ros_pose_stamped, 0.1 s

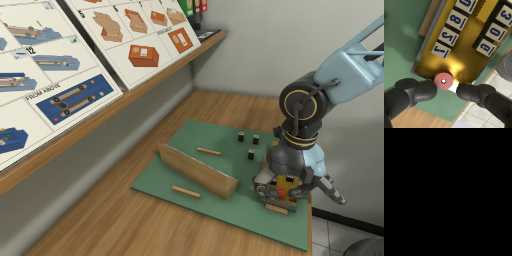R 647 199 55, 0 0 -100, -91 -42 0, 23, tips 0 -26 158, 30 125 157, 0 21 159, -30 122 159. Camera 696 589 511, 37 -74 -56, -91 -40 -8
pose: {position: {x: 0.6469, y: 0.1990, z: 0.0546}, orientation: {x: -0.841, y: 0.541, z: 0.000, w: 0.002}}
gripper: {position: 0.0233}
thumb: {thumb_x: 0.0000, thumb_y: -0.0260, thumb_z: 0.1579}
index: {index_x: 0.0303, index_y: 0.1250, index_z: 0.1566}
middle: {middle_x: 0.0000, middle_y: 0.0206, middle_z: 0.1589}
ring: {ring_x: -0.0303, ring_y: 0.1222, ring_z: 0.1593}

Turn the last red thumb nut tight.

pose: {position: {x: 0.6469, y: 0.1872, z: 0.0544}, orientation: {x: -0.841, y: 0.541, z: 0.001, w: 0.001}}
gripper: {position: 0.0252}
thumb: {thumb_x: 0.0000, thumb_y: -0.0255, thumb_z: 0.1572}
index: {index_x: 0.0303, index_y: 0.1249, index_z: 0.1567}
middle: {middle_x: 0.0000, middle_y: 0.0236, middle_z: 0.1599}
ring: {ring_x: -0.0303, ring_y: 0.1253, ring_z: 0.1564}
